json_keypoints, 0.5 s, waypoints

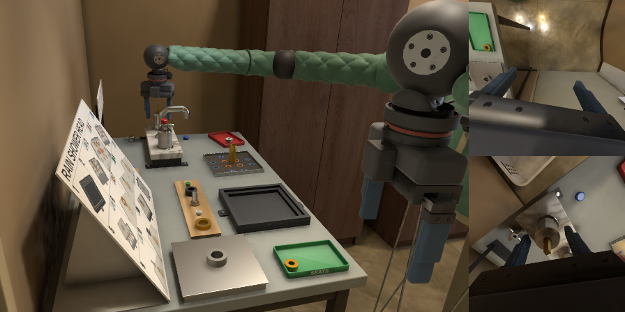R 920 -517 100, 0 0 -100, -99 16 0, 66. L 560 469 252, 0 0 -100, 0 100 0, 110. Base. Camera 784 811 493, -10 -92 -38, -99 9 5
{"right": {"points": [920.6, -516.4, 219.7, 962.4, -523.5, 99.6, 877.8, -509.5, 99.9]}, "left": {"points": [560.3, 468.4, 372.3, 559.9, 533.6, 252.4, 560.0, 403.6, 252.2]}, "base": [0.0, 0.0, 0.000]}

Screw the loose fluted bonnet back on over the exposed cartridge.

{"right": {"points": [920.6, -515.8, 219.6, 938.8, -502.5, 99.6, 901.8, -529.4, 99.7]}, "left": {"points": [560.2, 468.3, 372.3, 559.9, 533.5, 252.4, 560.0, 403.5, 252.2]}}
